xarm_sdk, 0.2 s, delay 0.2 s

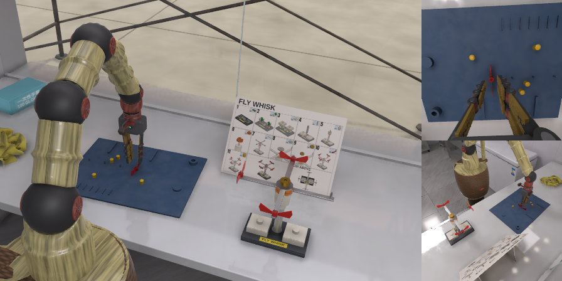R 658 163 69, 0 0 -100, -12 99 0, 28. Base. Camera -560 -587 1094, 78 29 -55, 37 -93 4
arm.set_servo_cartesian([658.2, 162.6, 69.5, -179.9, 0.1, -173.2])
arm.set_gripper_position(181)
base.move(0.0, 0.0, 0.0)

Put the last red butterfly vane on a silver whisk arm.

arm.set_servo_cartesian([659.1, 160.5, 69.7, -180.0, 0.1, -173.1])
base.move(0.0, -0.1, 0.0)
